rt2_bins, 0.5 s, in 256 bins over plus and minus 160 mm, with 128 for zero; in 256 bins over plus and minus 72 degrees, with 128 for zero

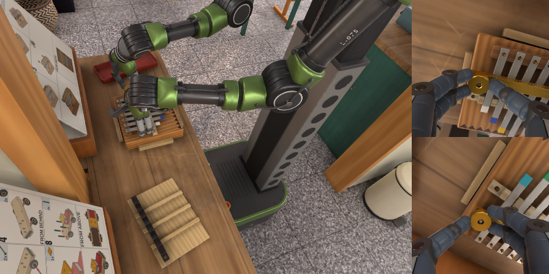R 537 -180 87, -2 1 -100, -63 78 2, 19, tips 0 -19 145, 12 17 146, -12 16 146. L 535 7 88, -1 1 -100, 16 -99 -1, 19, tips 0 18 145, 12 -17 146, -12 -18 146. Base. Camera 618 556 808, -30 -51 -81, -92 36 12

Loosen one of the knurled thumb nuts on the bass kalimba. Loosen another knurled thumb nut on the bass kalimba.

0 129 129 128 127 128 183 247 128 123 130 128 131 129 128 131 129 128 128 128 128 127 183 247 128 133 130 128 125 129 128 125 129 128 128 128
